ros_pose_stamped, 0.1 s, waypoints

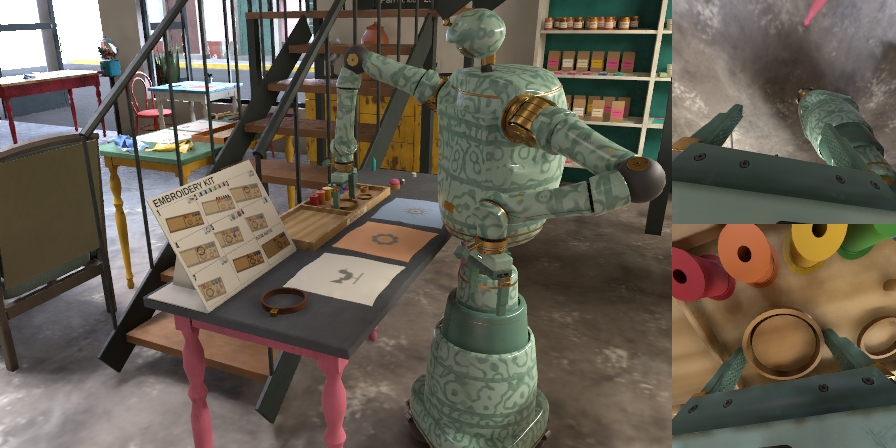R 325 -445 864, 0 -1 -100, -72 -69 1, 106. L 259 402 891, 0 0 -100, 0 -100 0, 110. Base. Camera 932 1450 1520, -27 -90 -35, -96 30 -2
right_pose: {position: {x: 0.3245, y: -0.4448, z: 0.8645}, orientation: {x: 0.920, y: -0.391, z: -0.001, w: 0.003}}
right_gripper: {position: 0.1058}
left_pose: {position: {x: 0.2588, y: 0.4017, z: 0.8908}, orientation: {x: -1.000, y: 0.000, z: 0.000, w: 0.000}}
left_gripper: {position: 0.1100}
base: {forward: 0.0000, left: 0.0000, turn_left: 0.000}

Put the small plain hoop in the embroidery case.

right_pose: {position: {x: 0.3252, y: -0.4444, z: 0.8640}, orientation: {x: 0.920, y: -0.391, z: 0.000, w: 0.003}}
right_gripper: {position: 0.1100}
left_pose: {position: {x: 0.2586, y: 0.4019, z: 0.8913}, orientation: {x: -1.000, y: 0.000, z: 0.000, w: 0.000}}
base: {forward: 0.0001, left: 0.0001, turn_left: 0.000}
